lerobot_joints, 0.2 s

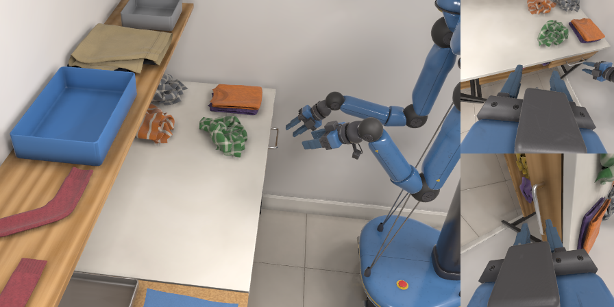R joints 1 0 103 0 -58 -91, 591 -219 734, 70 0 -71, 71 0 70, 35. L joints 7 4 140 27 -90 -19, 529 170 975, 77 -36 -53, -43 -90 0, 59. Torso joints 558. Base. Camera 616 1696 2083, 10 -78 -62, -99 -13 2
{"right_j1.pos": 0.5, "right_j2.pos": 0.0, "right_j3.pos": 102.9, "right_j4.pos": 0.3, "right_j5.pos": -58.5, "right_j6.pos": -90.6, "right_grip.pos": 37, "left_j1.pos": 7.2, "left_j2.pos": 3.7, "left_j3.pos": 139.5, "left_j4.pos": 27.0, "left_j5.pos": -89.8, "left_j6.pos": -18.9, "left_grip.pos": 63, "t1.pos": 557.5, "forward.pos": 0.0, "left.pos": 0.0, "turn_left.pos": 0.0}

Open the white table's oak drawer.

{"right_j1.pos": 0.6, "right_j2.pos": 0.9, "right_j3.pos": 100.9, "right_j4.pos": 0.4, "right_j5.pos": -57.4, "right_j6.pos": -90.8, "right_grip.pos": 37, "left_j1.pos": 7.1, "left_j2.pos": 3.7, "left_j3.pos": 139.5, "left_j4.pos": 27.0, "left_j5.pos": -89.8, "left_j6.pos": -18.9, "left_grip.pos": 63, "t1.pos": 557.5, "forward.pos": -0.1, "left.pos": 0.0, "turn_left.pos": 0.0}
